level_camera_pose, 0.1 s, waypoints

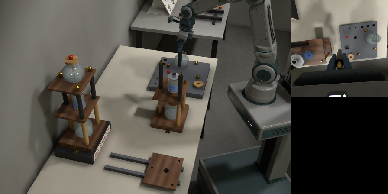R 165 1020 1621, -17 98 6, 30 -1 95, 21. Base. Camera 1325, -1 64 77, 100 2 0
R541755655483598506530499595021 B500500500

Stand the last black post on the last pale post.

R545745631483598505529500596011
